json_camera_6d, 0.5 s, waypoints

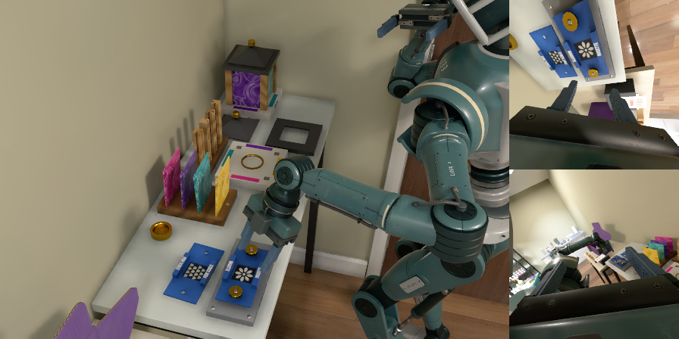R 340 -308 1216, -64 54 -55, -73 -21 65, 110. L 0 175 1103, -36 81 46, 65 57 -50, 60. Base. Camera 974, 0 -77 -63
{"right": {"position": [0.340, -0.308, 1.216], "rotation": [-0.232, -0.816, -0.530, -0.732, -0.213, 0.648], "gripper": 0.110}, "left": {"position": [0.000, 0.175, 1.103], "rotation": [0.669, -0.123, 0.733, 0.652, 0.571, -0.499], "gripper": 0.060}, "base": [0.000, 0.000, 0.000]}

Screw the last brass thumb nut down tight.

{"right": {"position": [0.340, -0.308, 1.216], "rotation": [-0.232, -0.816, -0.530, -0.731, -0.213, 0.648], "gripper": 0.110}, "left": {"position": [0.015, 0.153, 1.094], "rotation": [0.612, -0.009, 0.790, 0.634, 0.602, -0.485], "gripper": 0.060}, "base": [0.000, 0.000, 0.000]}
